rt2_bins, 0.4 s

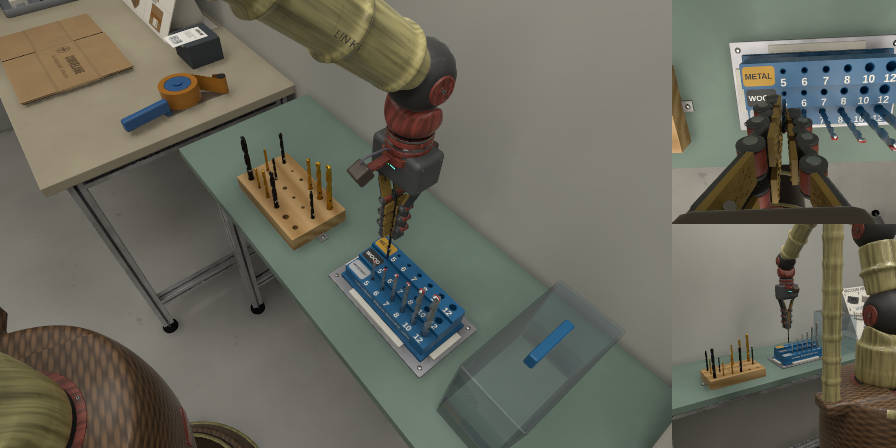R 623 95 1029, 0 0 -100, 23 -97 0, 3. Camera 360 -275 1576, 25 59 -77, 92 -40 -1

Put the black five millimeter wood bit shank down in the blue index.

0 128 128 113 128 128 128 255
